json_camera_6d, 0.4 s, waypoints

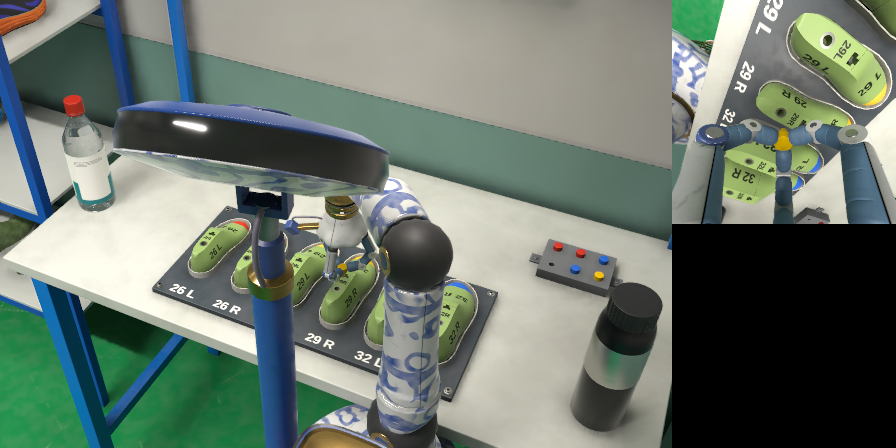R 12 88 1480, 1 76 65, 43 -59 68, 14, tips 0 -15 131, 12 7 131, -13 7 131. Base. Camera 1156, 1 -76 -65
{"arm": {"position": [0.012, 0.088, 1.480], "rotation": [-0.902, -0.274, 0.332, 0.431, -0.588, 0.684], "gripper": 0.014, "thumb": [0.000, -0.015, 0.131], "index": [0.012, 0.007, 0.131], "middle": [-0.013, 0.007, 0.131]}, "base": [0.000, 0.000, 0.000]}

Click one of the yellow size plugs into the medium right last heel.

{"arm": {"position": [0.002, 0.090, 1.478], "rotation": [-0.903, -0.279, 0.328, 0.431, -0.584, 0.688], "gripper": 0.000, "thumb": [0.000, -0.011, 0.128], "index": [0.005, 0.004, 0.126], "middle": [-0.006, 0.003, 0.126]}, "base": [0.000, 0.000, 0.000]}
